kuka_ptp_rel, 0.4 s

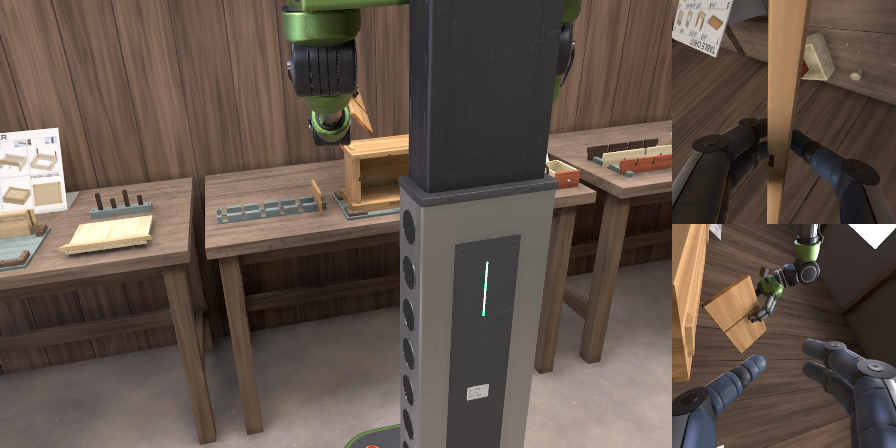R joints 29 14 90 75 -76 -92, 640 -273 1078, 49 75 45, -52 -16 84, 33, tips 0 -25 145, 12 25 147, -12 24 147. L joints -13 52 67 -8 -77 -70, 863 -14 1137, 58 -65 -48, 37 75 -56, 5, tips 0 10 144, 12 -11 147, -12 -12 147. Torso joints 609. Base. Camera -927 416 1489, 89 -18 -41, -22 -97 -5

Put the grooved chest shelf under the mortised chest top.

R: PTP_REL {A1 0.02, A2 0.27, A3 -0.50, A4 0.41, A5 0.25, A6 -0.80}
L: PTP_REL {A1 -0.86, A2 2.53, A3 -4.25, A4 13.23, A5 -3.85, A6 -8.06}
L: GRIP(0.0)
